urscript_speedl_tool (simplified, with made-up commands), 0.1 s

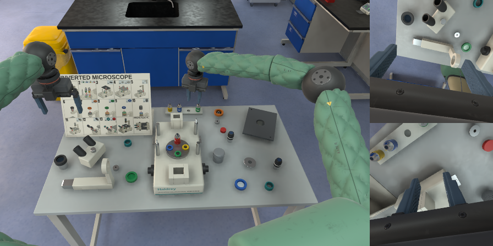R 56 788 949, 0 100 0, 95 0 -30, 39. L -418 611 670, 0 100 0, 100 0 6, 110. Camera 950, 1 71 71, 100 -2 0

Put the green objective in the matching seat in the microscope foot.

right: speedl(in_tool([0.221, 0.041, 0.118, 0.01, 0.00, -0.79]), a=5)
right: rq_move(165)
left: speedl(in_tool([0.001, 0.000, 0.000, 0.00, 0.00, 0.00]), a=5)
left: rq_move(0)
